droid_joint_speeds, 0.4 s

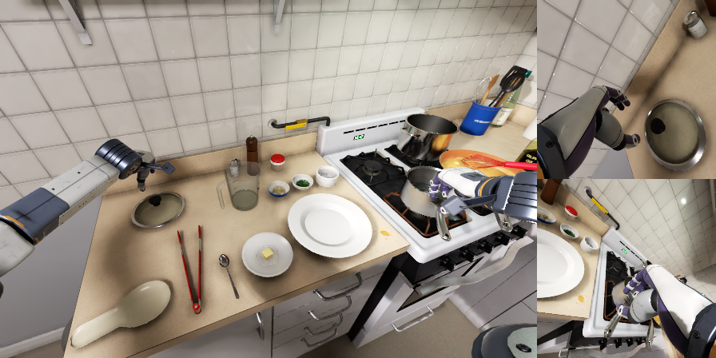R joints 52 127 -72 133 35 -32 68, 359 -551 226, 22 -25 -95, 92 -28 28, 12, tips 15 28 124, 15 66 126, 7 43 74, -10 40 66, -21 39 60. L joints 78 17 -79 56 -141 51 -151, 806 127 155, 27 23 -94, -93 31 -20, 59, tips 15 -10 124, 24 -84 125, 6 -84 125, -10 -40 66, -21 -39 60. Torso joints 812. Base. Camera 130 -31 618, 73 -28 -63, -36 -93 0

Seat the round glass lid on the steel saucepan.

[0.00, 0.00, 0.00, 0.00, 0.00, 0.00, 0.00, 0.88, 0.000, 0.000, 0.000, 0.000, 0.000, 0.000, 0.000, 0.000, 0.000, 0.000, 0.000, 0.000, 0.000, 0.000, 0.000, 0.04, -0.04, -0.13, -0.11, 0.05, -0.09, 0.00, 0.39, 0.000, 0.000, 0.000, 0.000, 0.000, 0.000, 0.000, 0.000, 0.000, 0.000, 0.000, 0.000, 0.000, 0.000, 0.000, 0.000, 0.000, 0.000, 0.000]
